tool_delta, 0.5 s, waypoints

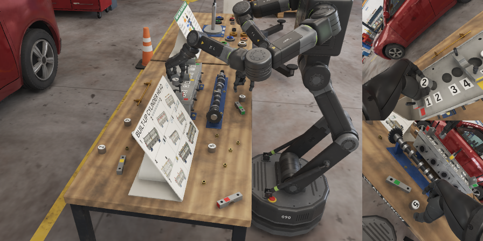R 299 793 1489, 0 100 -1, -99 0 -13, 40, tips 15 9 125, 15 85 126, 7 43 74, -10 40 66, -21 39 60. L -38 680 1385, 1 100 0, 99 -1 -15, 17, tips 16 -23 124, 15 -65 125, 7 -45 63, -10 -43 56, -22 -42 51. Base. Camera 860, -1 55 84, 100 1 0

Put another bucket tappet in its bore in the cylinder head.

R500500500500500500499t500500500i500500500m500500500r500500499l500500500 L500500527500500501485t502481495i503516495r501501500l500500500 B500500500
